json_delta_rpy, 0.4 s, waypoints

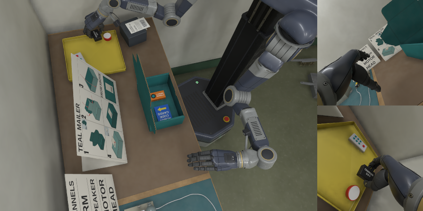R 536 -474 70, -1 -21 -98, 100 -8 0, 35, tips 15 21 124, 23 71 125, 6 71 125, -10 40 61, -21 39 55. L 486 355 140, 55 -34 -76, -66 39 -64, 96, tips 15 12 123, 21 -106 124, 4 -106 125, -13 -107 122, -28 -104 102. Base. Camera 781 410 1058, -28 -33 -90, -84 54 6

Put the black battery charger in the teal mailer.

{"right": {"position": {"x": -40.2, "y": 80.2, "z": 18.6}, "rotation": {"roll": 0.3, "pitch": 0.2, "yaw": -2.4}, "grip": 0.22, "thumb": {"thumb_x": 1.0, "thumb_y": 13.9, "thumb_z": -2.8}, "index": {"index_x": -0.7, "index_y": -7.5, "index_z": -1.7}, "middle": {"middle_x": -0.1, "middle_y": -6.1, "middle_z": -1.8}, "ring": {"ring_x": 0.0, "ring_y": 0.5, "ring_z": -2.6}, "little": {"little_x": 0.1, "little_y": 0.5, "little_z": -1.7}}, "left": {"position": {"x": -0.2, "y": 0.4, "z": -0.1}}, "base": {"forward": 0.1, "left": 0.0, "turn_left": 0.0}}
